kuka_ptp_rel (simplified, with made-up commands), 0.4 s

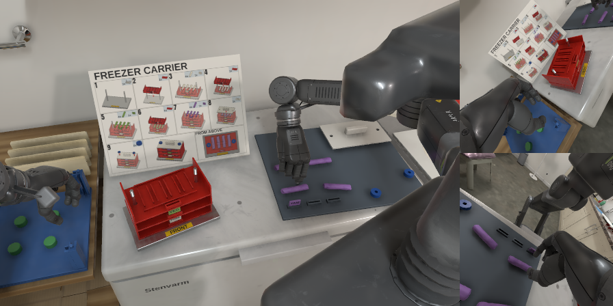R joints 79 43 -91 78 114 -100 -123, 412 -254 79, 0 0 -100, -93 38 0, 14, tips 15 26 124, 16 67 125, 7 43 75, -9 40 66, -22 39 60. L joints 99 62 -102 93 107 -50 -22, 514 281 193, 0 0 -100, -68 73 -1, 31, tips 15 -24 124, 23 -70 125, 6 -70 125, -10 -40 66, -21 -39 60. Torso joints 355. Base. Camera -43 246 782, 61 -39 -69, -54 -84 0

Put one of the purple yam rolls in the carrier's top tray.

R: PTP_REL {A1 -1.98, A2 -0.22, A3 -0.24, A4 -1.04, A5 -1.64, A6 0.94, A7 -2.59}
R: GRIP(14.2)
L: PTP_REL {A1 0.01, A2 0.01, A3 -0.02, A4 0.06, A5 -0.04, A6 0.02, A7 0.05}
L: GRIP(31.5)
